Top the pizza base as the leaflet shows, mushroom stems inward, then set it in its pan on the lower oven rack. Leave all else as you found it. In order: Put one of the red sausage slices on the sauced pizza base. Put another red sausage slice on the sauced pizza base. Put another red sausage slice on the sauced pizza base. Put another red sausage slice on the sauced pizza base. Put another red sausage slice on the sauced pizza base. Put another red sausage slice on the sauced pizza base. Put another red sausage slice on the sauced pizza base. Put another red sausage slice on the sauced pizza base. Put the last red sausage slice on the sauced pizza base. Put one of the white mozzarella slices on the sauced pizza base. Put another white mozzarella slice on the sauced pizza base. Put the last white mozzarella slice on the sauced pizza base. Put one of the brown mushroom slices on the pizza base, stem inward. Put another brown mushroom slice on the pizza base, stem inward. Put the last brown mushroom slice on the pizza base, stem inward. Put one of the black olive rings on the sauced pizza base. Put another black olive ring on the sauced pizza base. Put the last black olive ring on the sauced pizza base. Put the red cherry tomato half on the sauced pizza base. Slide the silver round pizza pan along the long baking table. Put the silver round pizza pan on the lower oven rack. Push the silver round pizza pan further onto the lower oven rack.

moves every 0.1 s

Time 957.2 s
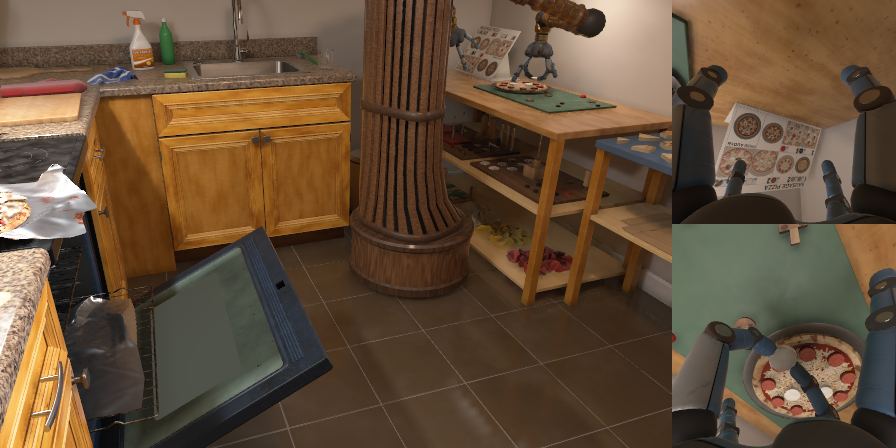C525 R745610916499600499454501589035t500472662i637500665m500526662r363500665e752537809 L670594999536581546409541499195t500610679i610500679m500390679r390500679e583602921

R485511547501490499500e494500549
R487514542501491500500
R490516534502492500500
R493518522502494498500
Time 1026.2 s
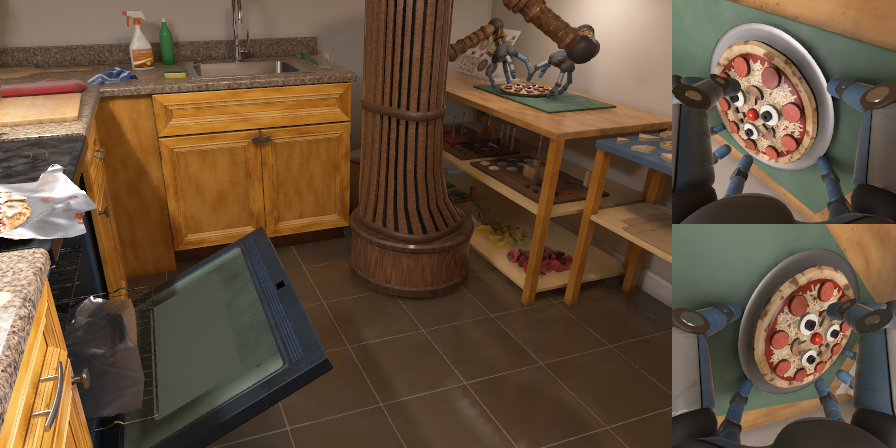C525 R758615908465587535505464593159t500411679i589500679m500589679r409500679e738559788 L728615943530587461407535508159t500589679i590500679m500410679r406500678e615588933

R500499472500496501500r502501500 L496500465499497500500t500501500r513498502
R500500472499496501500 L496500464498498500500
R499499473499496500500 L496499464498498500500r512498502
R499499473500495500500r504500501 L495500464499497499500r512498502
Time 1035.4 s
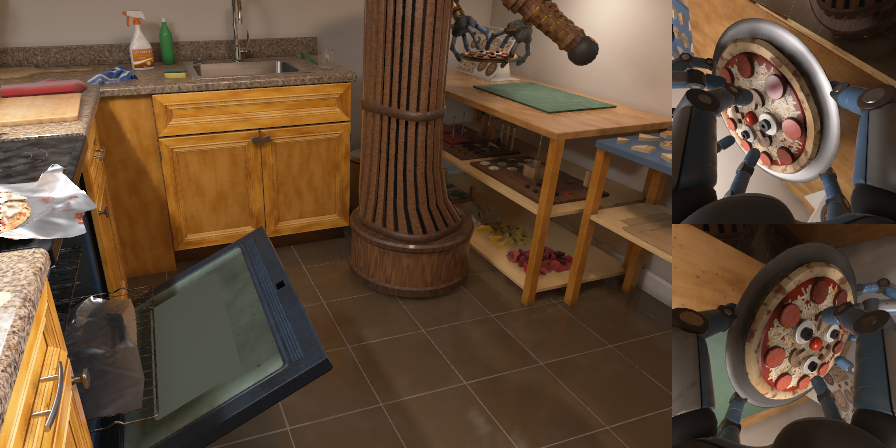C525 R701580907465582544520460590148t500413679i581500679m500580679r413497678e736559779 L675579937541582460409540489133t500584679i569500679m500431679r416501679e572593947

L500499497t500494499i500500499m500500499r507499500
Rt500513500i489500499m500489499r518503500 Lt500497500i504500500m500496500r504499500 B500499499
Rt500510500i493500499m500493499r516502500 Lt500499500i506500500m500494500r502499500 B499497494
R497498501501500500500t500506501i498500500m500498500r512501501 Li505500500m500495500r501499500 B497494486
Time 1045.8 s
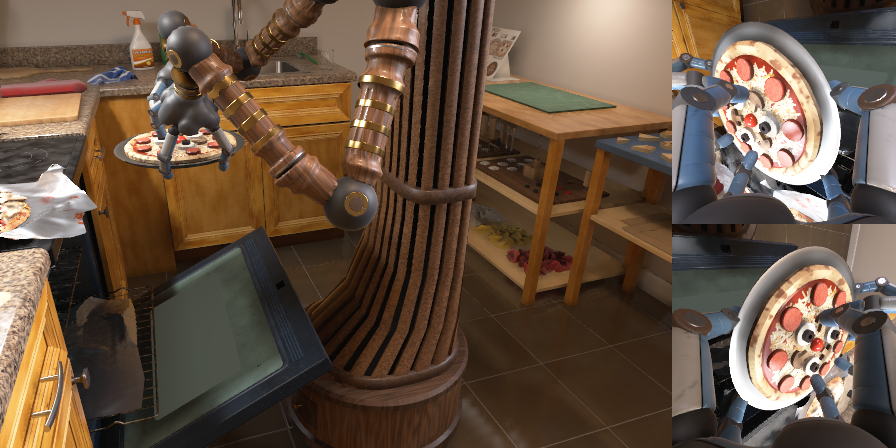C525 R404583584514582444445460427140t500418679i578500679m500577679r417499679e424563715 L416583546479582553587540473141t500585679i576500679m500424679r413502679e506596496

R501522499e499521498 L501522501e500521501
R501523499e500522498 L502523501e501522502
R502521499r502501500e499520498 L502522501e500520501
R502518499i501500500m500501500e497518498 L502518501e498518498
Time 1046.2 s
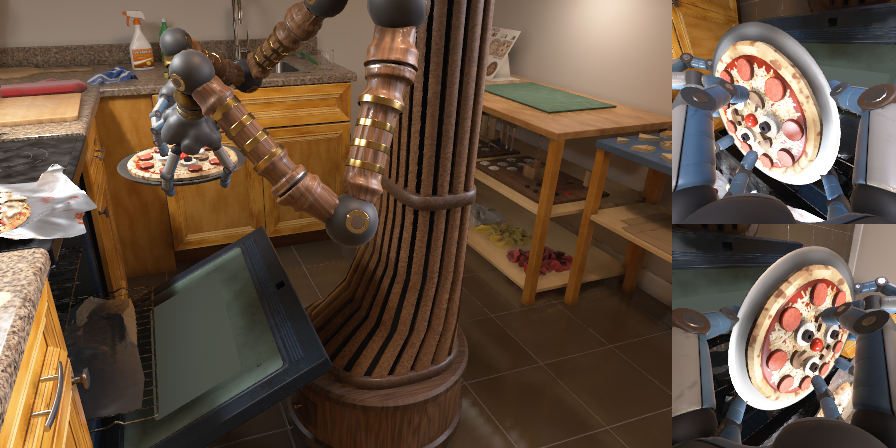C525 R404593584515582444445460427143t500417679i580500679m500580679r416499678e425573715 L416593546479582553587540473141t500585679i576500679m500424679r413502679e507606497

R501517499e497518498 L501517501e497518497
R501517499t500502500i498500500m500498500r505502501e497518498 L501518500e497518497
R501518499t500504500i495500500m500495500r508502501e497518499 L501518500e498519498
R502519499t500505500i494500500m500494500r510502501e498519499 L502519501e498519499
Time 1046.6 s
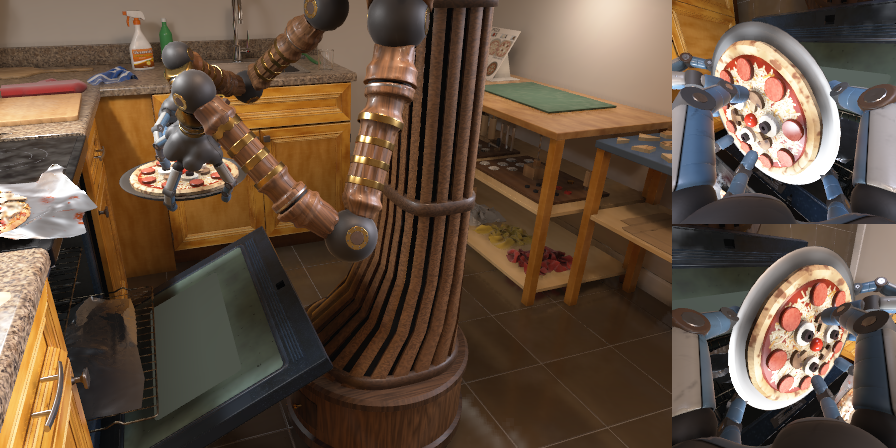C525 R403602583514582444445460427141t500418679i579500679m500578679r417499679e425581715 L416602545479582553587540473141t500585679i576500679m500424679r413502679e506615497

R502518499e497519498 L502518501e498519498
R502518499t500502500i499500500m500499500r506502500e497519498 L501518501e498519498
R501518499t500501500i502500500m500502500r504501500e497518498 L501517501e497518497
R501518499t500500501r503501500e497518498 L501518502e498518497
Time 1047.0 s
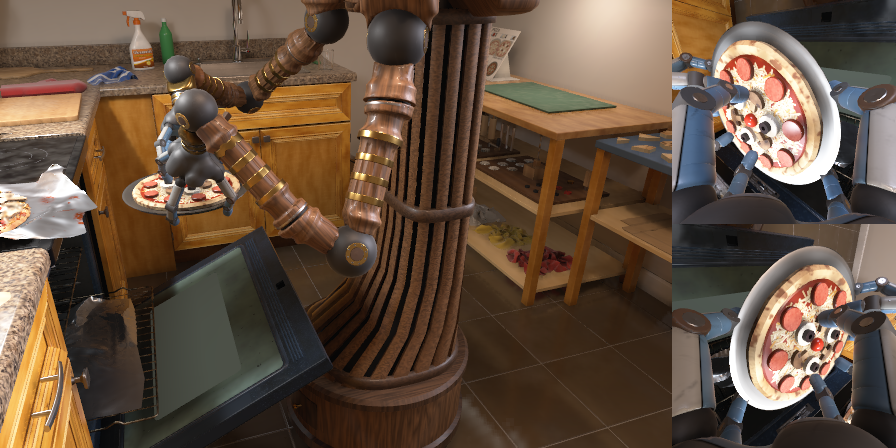C525 R404611584514582444445460427136t500419679i576500679m500575679r419499679e425590715 L416611545479582553587540473141t500585679i576500679m500424679r413502679e506624497

R502515499t500499500i503500500m500503500r502501500e496517498 L501516502e497517496
R502510499i503500500m500503500r501501500e494514498 L501510501e494514494
Ri504500500m500504500r501501500 L502503501e495506495
Rt500500501
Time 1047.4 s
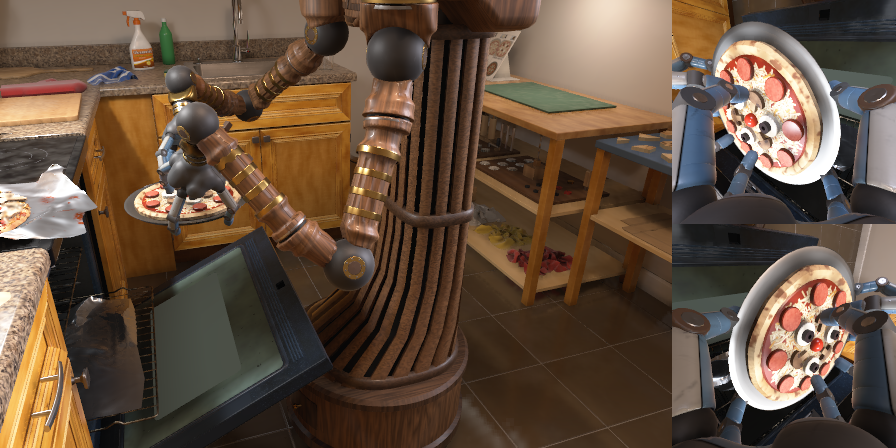C525 R404617584515582444445460427142t500417679i579500679m500578679r417498678e424597715 L416616546479582553587540473141t500585679i576500679m500424679r413502679e505630495

Rr501502501
L501499501
Rt500503500i499500500m500499500r504502501
R501500499t500506500i494500500m500494500r509502500
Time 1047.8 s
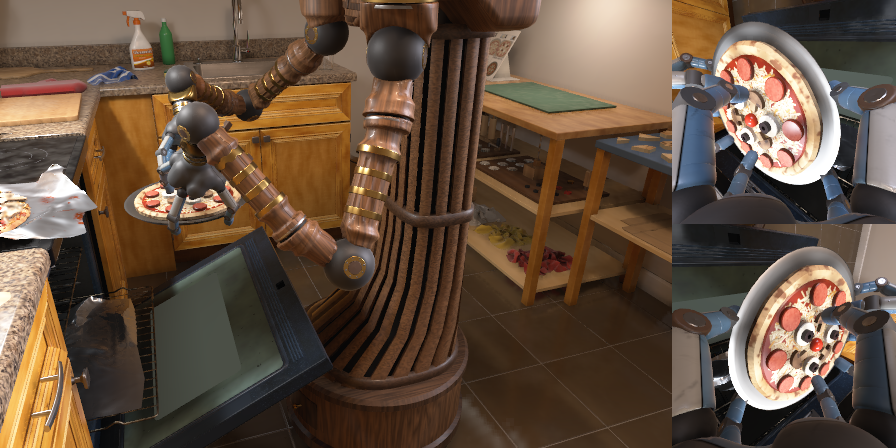C525 R404616584515582444445460427143t500417679i580500679m500580679r416498679e424596715 L416616546479582553587540473141t500585679i576500679m500424679r413502679e505630495

R500505497t500508500i490500500m500490500r513502500 L499505501e502498495
R498511496500500502500 L496513502e506497491
R496518495t500503500i498500500m500498500r508502501 L494519502e509498490
R494524495t500501500i503500500m500503500r505502501 L493524501e511498491
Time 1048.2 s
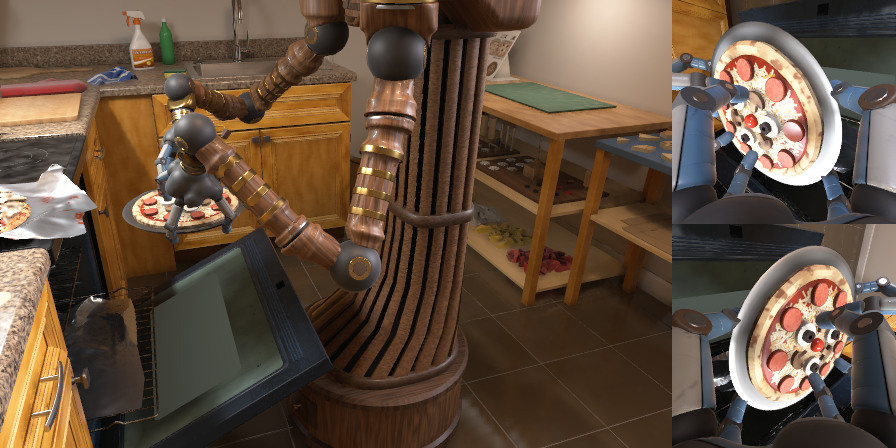C525 R401623583514582444445459427133t500420679i573500679m500572679r419499678e426598715 L413623545479582553587540473142t500586679i576500679m500424679r412502678e508629493

R492530495500500501500t500499500i506500500m500506500r503502501 L491530500500501501500e512497489
R490535495i506500500m500506500r502502501 L489535500e512499493
R488538494i505500500m500505500r502502500 L487539499500500501500e509503503
R486540494500500502500t500501500r502502500 L485540499
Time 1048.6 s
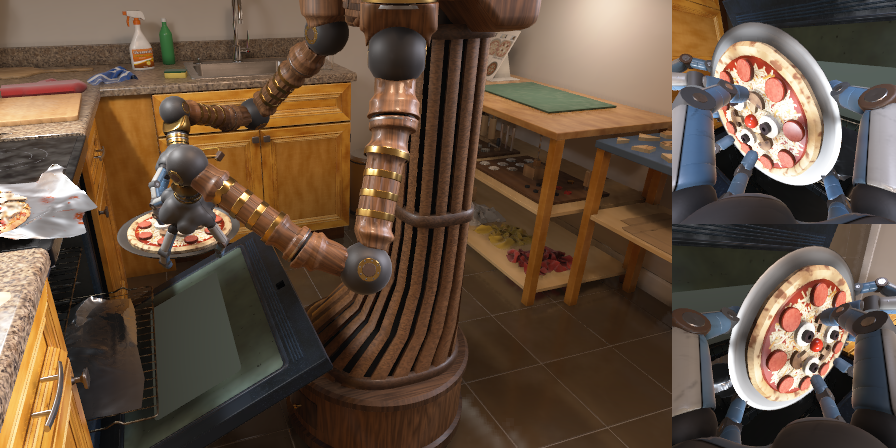C525 R396639581513582444445459427142t500417679i579500679m500578679r416498679e430604713 L408639544479582554587541472142t500586679i576500679m500424679r412503678e514630491

R486541494t500501500i502500500m500502500 L485540499499500501500
R485540495t500501500i502500500m500502500 L485539499
R484539494t500501500 L484539498t500498500
R483539494500500502500t500502500i498500500m500498500r506503501e500507489 L482539498499500502500
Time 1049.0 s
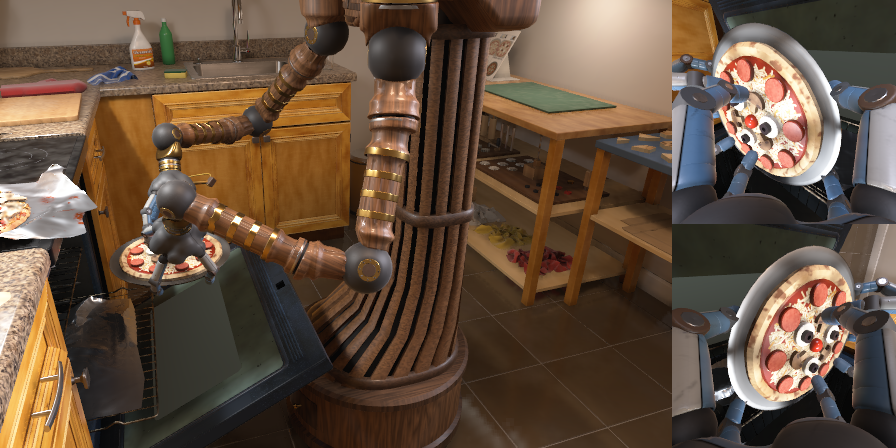C525 R388658580513582444446459427144t500417679i581500679m500580679r415498678e432609709 L400658542478582553587541472142t500585679i576500679m500424679r412503678e514632495

R482538494t500505501i494500500m500495500r510503501e499507488 L481538497
R481537494500500503500t500506501i492500500m500492500r512504501e498507486 L481538498i499500500m500501500r505497501e492502508
R480537493t500505500m500494500e496507484 L479537497499499502500t500497500r506496501e489501506
R479536493499500502500t500502500i499500500m500499500r507503501e495506482 L478536498
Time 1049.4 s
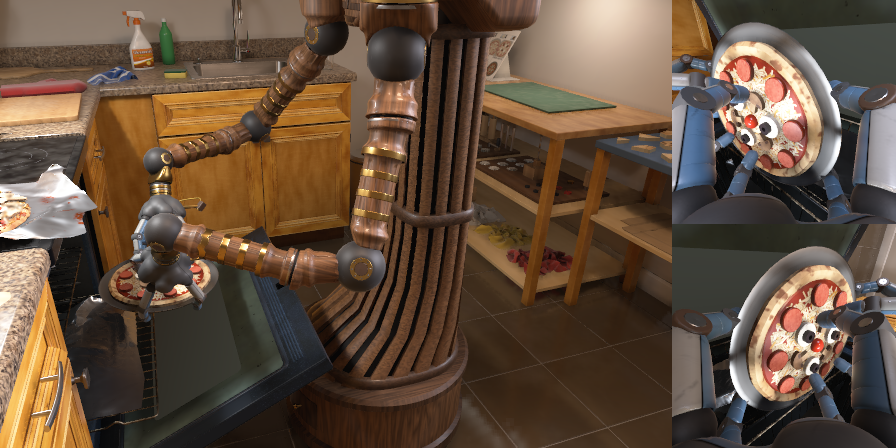C525 R379675578512582444447458427133t500420679i574500679m500573679r418499679e432612703 L391675540477582553586542472141t500585679i576500679m500425679r412502678e511632497

R478535492499500502500t500500499i503500500m500503500r504502501e493505480 L477535497499500502500
R476534491500500503500t500499500i505500500m500505500r503502500e490504478 L475534497t500498500
R474532491t500499500i505500500m500505500r503502500e488503476 L473532496499500502500
R472530491i504500500r503502501e487501474 L472530496499500503500r505498500
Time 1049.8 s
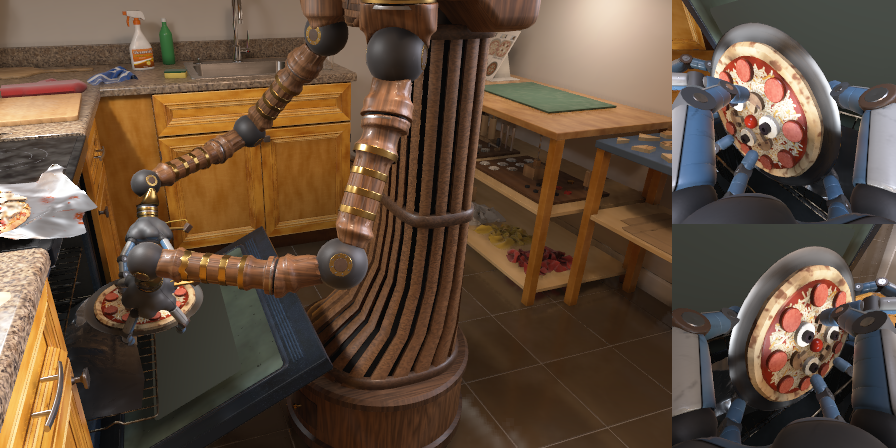C525 R367690575511582443447457427141t500417679i578500679m500578679r416499678e428613694 L379691538476582553586543472140t500585679i576500679m500425679r412502678e502629495

R472528491500500503500i503500500m500503500r503502501e486499472 L471527495
R472524491r503502500e485497472 L470523495i501500500m500499500
R474518492t500500501r503502500e485495473 L473518496499499502500
R477514493500500502500t500502501i499500500m500498500r506503501e486494475 L477513497
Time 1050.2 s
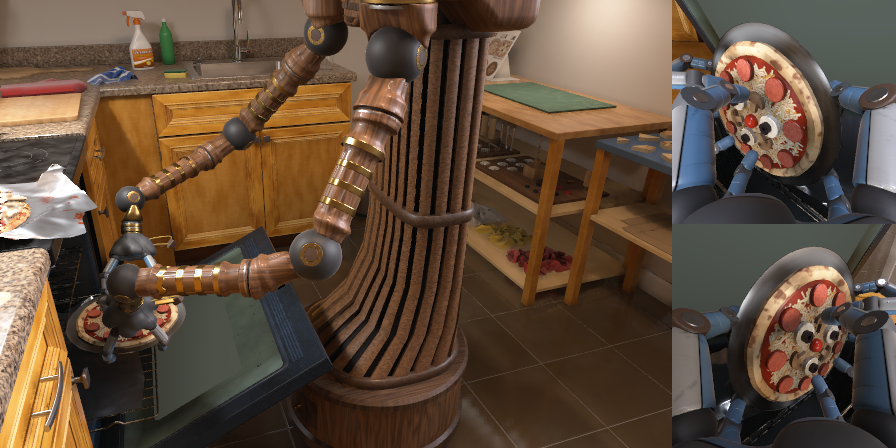C525 R355701573510582443448456427144t500416679i580500679m500580679r415498678e421612683 L367701535475581552585544472141t500585678i576500679m500424679r413502678e488623494

R482509493t500504500i496500500m500496500r509503501e490495479 L481508497498500502500
R485505494500501503500t500507500i492500500m500492500r512503501e491496483 L484505498
R489503495r512503501 L488503500
R491501496t500503500i498500500m500498500r508502500 L490501500
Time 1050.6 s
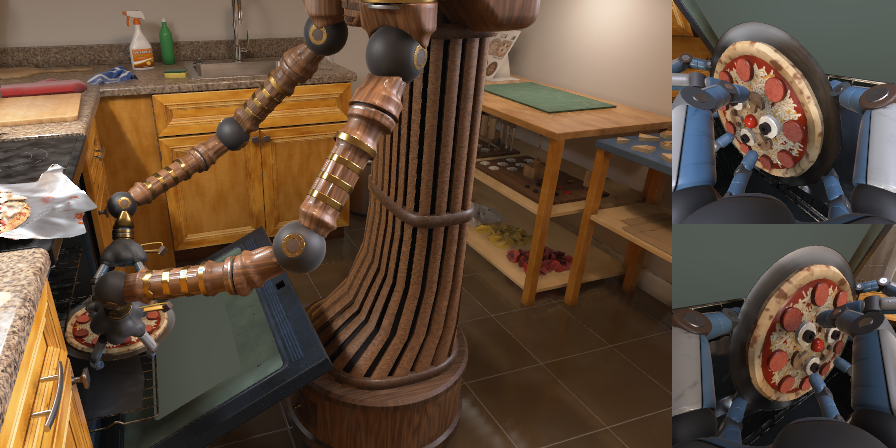C525 R348704571508582443448455428133t500420679i573500679m500573679r419499679e417610676 L360705534474582551585545472142t500585678i576500679m500424679r413502678e480619494

R495500496t500501500i503500500m500502500r505502500 L494500501
Rt500499500i505500500m500505500r503502500 L498498502500500501500
Ri505500500m500505500r501501501
Ri504500500m500504500 Lr504498501
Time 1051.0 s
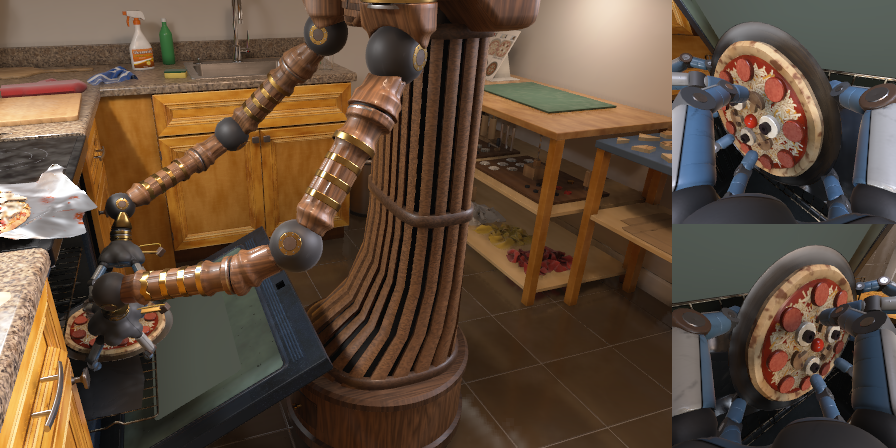C525 R347705571508582443448455428141t500417679i579500679m500578679r416499679e416610674 L359705533473582551585545472142t500585678i576500679m500424679r413502678e479618495

Rt500500501m500503499r501501500
R500499498t500500501i503500500m500503500 L499499502
R498500497t500501500 L497500502
R496500497i501500500m500501500 L496500501
R496500497t500505500i496500500m500496500r507503501 L496500501
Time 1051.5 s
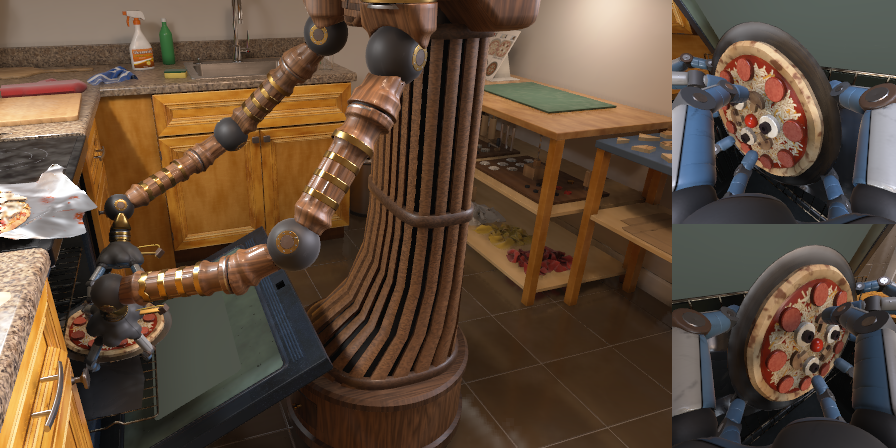C525 R346706570508582443448455428145t500416679i581500679m500580679r416498678e416610673 L358706533473581552585545472141t500585678i576500679m500424679r413502678e477618495

R497500496t500508500i491500500m500491500r512503501 L496500500
R497500497t500508500i491500500m500491500r512503501 L496500501
R497500497t500505500i496500500m500495500r509502501 L496500501
R497500496t500501500i502500500m500501500r505501500 L496500501
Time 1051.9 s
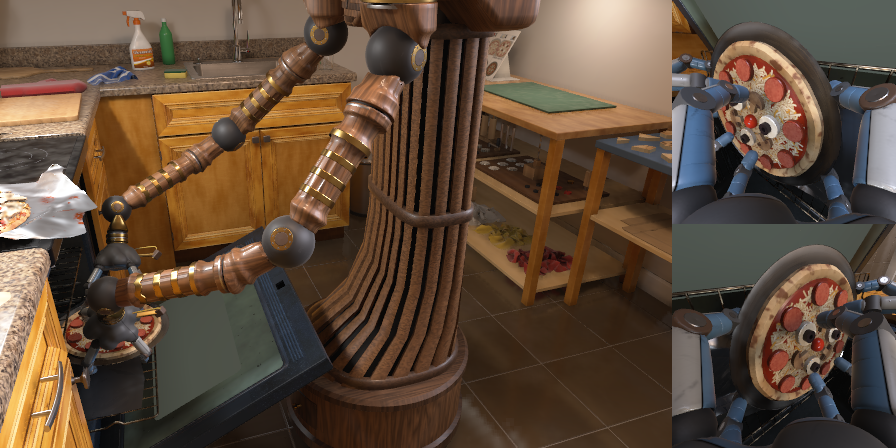C525 R344707570508582443448455428131t500421679i573500679m500572679r420499679e415609670 L356707532474582552585545472141t500585678i576500679m500424679r413502678e474616496

R497500496t500499500i505500500m500505500r503501500 L496500501
R497500496t500499500i505500500m500506500r501501500 L496500502
R498500496t500499500i505500500m500505500r500501500 L496500501
R498500496 L496500501
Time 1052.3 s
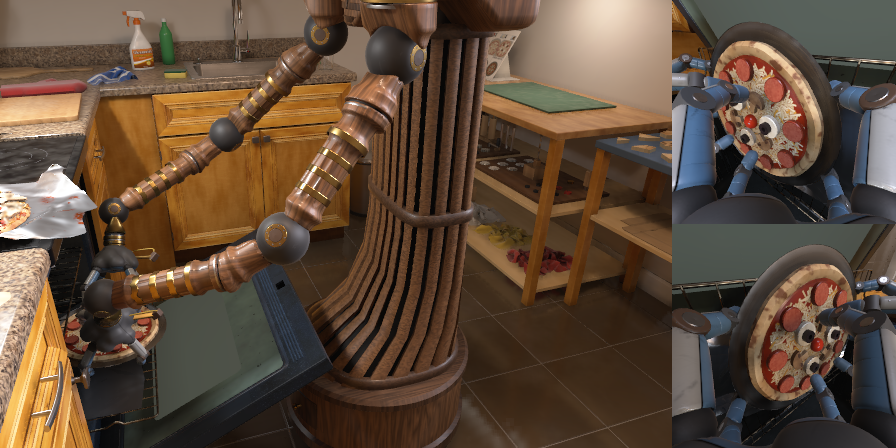C525 R342708569508582443448455428140t500418679i578500679m500577679r418498678e414609667 L354708532474582552585545472141t500585678i576500679m500424679r413502678e472615497

R497500497m500503499 L495500501
R497500497i502500499r501502500 L495500501
R497500496t500500501m500502500r502502501 L496499501
R497500496i502500500r502502501 L496499501
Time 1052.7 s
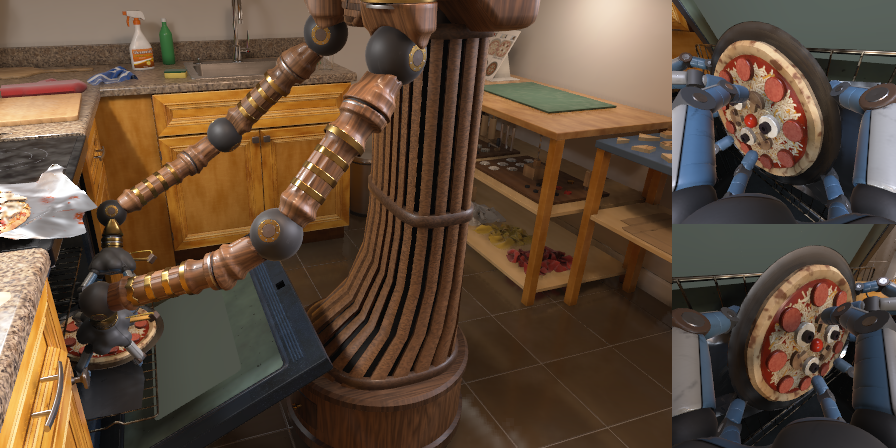C525 R340710569508582443448455428144t500417679i580500679m500580679r416498678e412608664 L352710531474582552585545472141t500585678i576500679m500424679r413502678e468613498

R498500497t500501500i501500500 L498500501
R499501498t500504499i496500500m500496500r507503500 L499501502
R500501499t500508500i491500500m500491500r513503501 L500502502
R501501498t500509500i489500500m500489500r515503500 L500502502
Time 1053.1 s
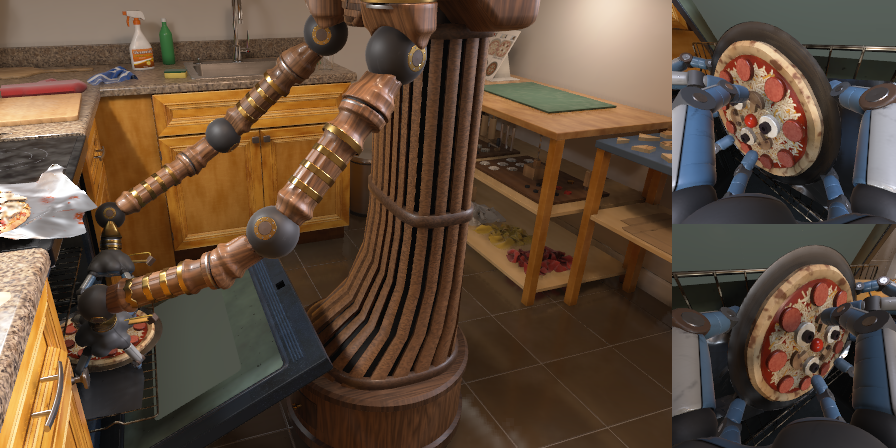C525 R339711568508582443448455428139t500419679i578500679m500577679r417498678e412608662 L351711531473581552585545472141t500585678i576500679m500424679r413502678e467613499

R502502498t500508500r513502500 L500501502
R502502498i497500500m500497500r510501500 L501501502
R502502497 L501501503
R502501497 L500502503
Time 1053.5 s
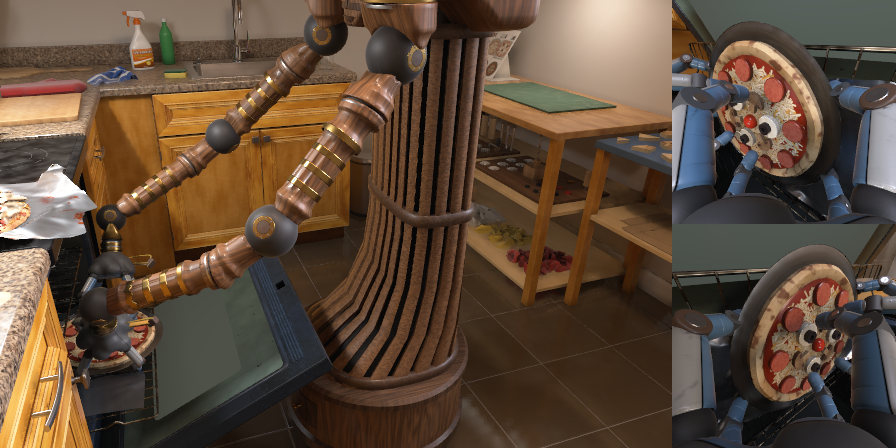C525 R339713568508582443448454428127t500423679i571500679m500570679r423499678e412608660 L352713531473582551585545472141t500585678i576500679m500424679r413502678e466612500

R502501498t500504500 L500503503
R501498499r505501501 L501497502t500497500i499500500m500501500r504499501
Rr505501501
hold
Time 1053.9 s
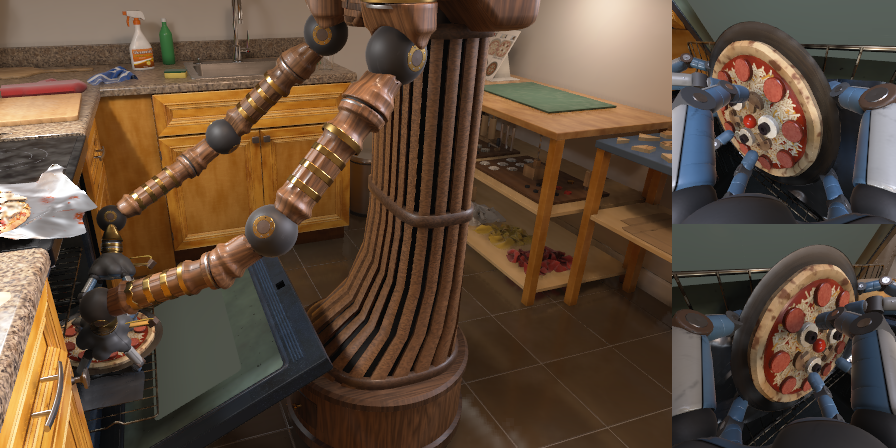C525 R339714569508582443448454428126t500425679i571500679m500570679r424499679e412608660 L351713531473582551585545472140t500584678i576500679m500424679r414501678e466613500

hold
R502497498
hold
hold
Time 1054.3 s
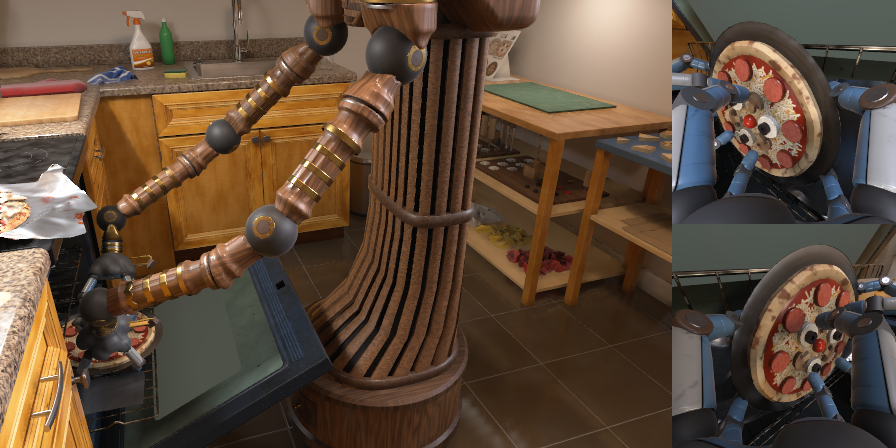C525 R339714569507582443448454428126t500425679i571500679m500570679r424499679e412608660 L352713531473582551585545472139t500584678i576500679m500425679r414501678e466612500

R502492497500499500500 L500493504500501501500
R502488497t500502500i501500500m500501500r504501500 L500490503i501500500m500499500
R501489500500499499500t500499500i505500500m500505500r501501500 L501491501i504500500m500495500
R500494502501499499500m500506500r500501500 L502495498499501499500t500499501i507500500m500493500r505498501
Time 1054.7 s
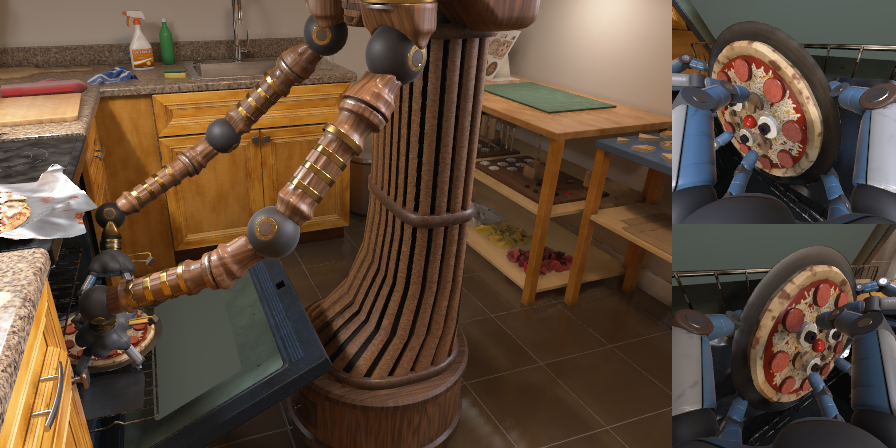C525 R339711569509582443448455428128t500424679i572500679m500571679r424499679e412608661 L352711531473581551584546472141t500584678i577500679m500423679r413502678e467613499

R499497504t500494500i510500500m500510500r494501500 L502497496t500502501i509500500m500491500r502498501
R498497505502500500500t500498500i504500500m500504500r498502500 L502497495499500499500t500500501i505500500m500496500r503497500
R498497506t500493500i507500500m500507500r493502500 L503497494t500503500i505500500m500495500r499497500
R499497506502500500500t500497500i503500500m500503500r498502500 L503497494498500499500t500501500i502500500m500497500r501497500
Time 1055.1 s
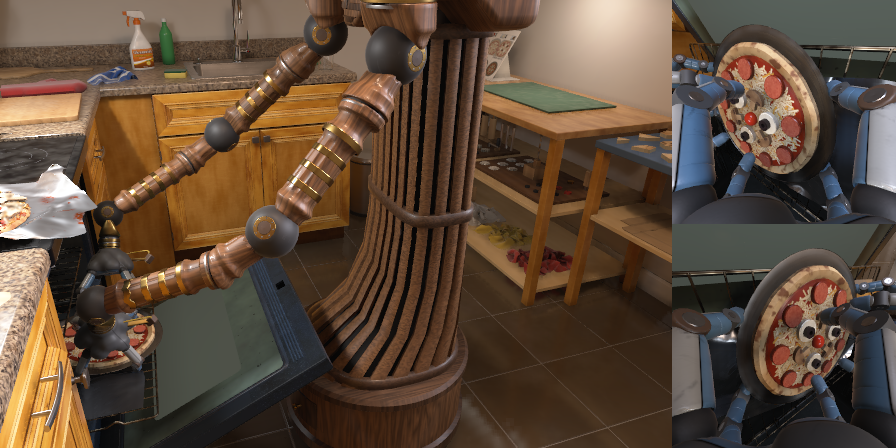C525 R338711571509583444448456427141t500418679i580500679m500579679r417499679e411607661 L352711528475582551585544471150t500586679i585500679m500416679r414501679e466612499

R499498507502500500500t500491500i508500500m500508500r493502500 L504498494t500504499i504500500m500495500r498497500
R499498507502500500500t500498500i503500500m500503500r499503500 L504498493498500499500i502500500m500498500r500498500
R499498506502500500500t500495500i507500500m500507500r495503500 L504499493t500509499i505500500m500496500r497498500
R500498506t500497500i506500500m500506500r496503500 L503499495t500504500r498499500
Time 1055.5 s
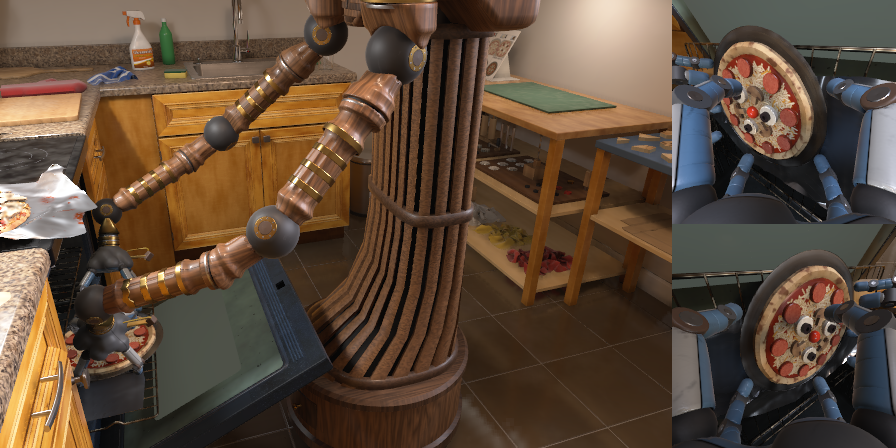C525 R337711574510584446447459426154t500412679i586500679m500585679r410501679e411606662 L353711526476584549586542471159t500590678i588500679m500412679r411499679e467612497

R504497506499501503500r498500500 L506498497499499503500t500501500r498501500
R508495505496503506500r501499500 L509495500499498507500i501500500
R511492505493504509500 L513492503500496511500r500501500
R513490506492504511500r501499500e531521536 L514490504500495513500
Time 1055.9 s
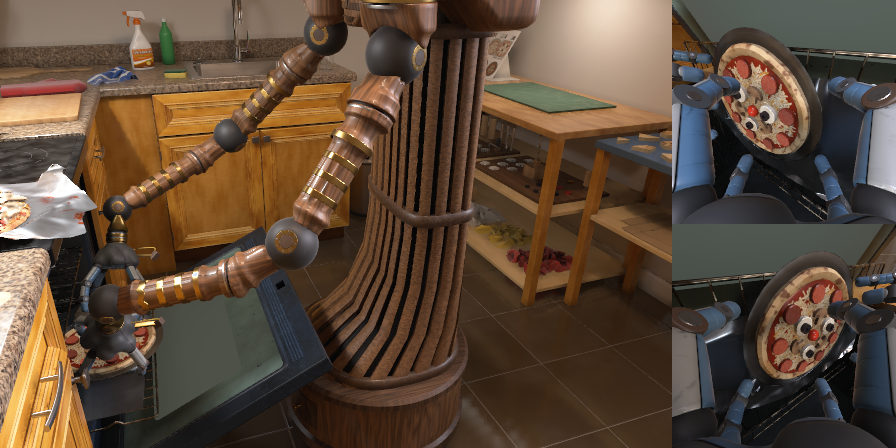C525 R340709576501582442448451430161t500409679i591500679m500590679r409501679e418612673 L356709525467582547583550473162t500591678i591500679m500410679r409499679e480619495

R515489506491505512500e538524535 L516489506500495515500
R516489506490505513500e545527529 L516489506500495517500e552529518
R516490504491504514500e547526520 L515491506499496517500
R515491504492503513500e544522513 L514491505498497515500
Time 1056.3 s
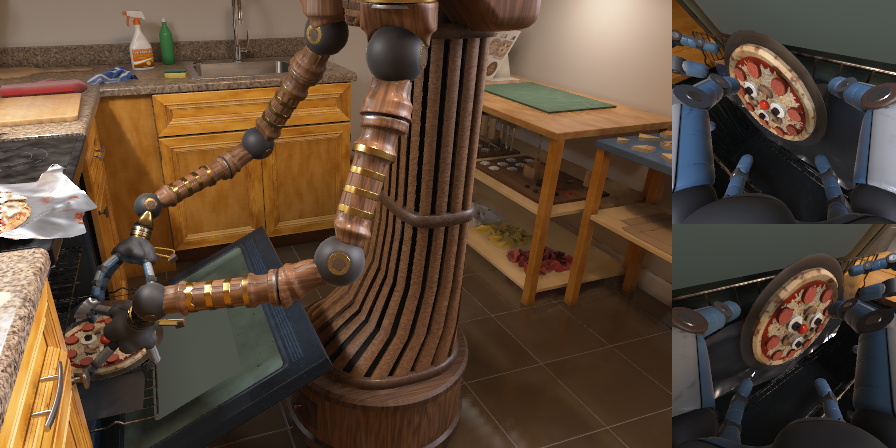C525 R346704578481572433456433441162t500409679i591500679m500590679r409500679e438623687 L362704527445571543570568477162t500591678i591500679m500410679r409500679e503632503

R513494503494503511500 L512494505498497512500
R510496501495502508500 L509496505499498510500
R506498495497501504500 L503498508
R502499490 L496500510
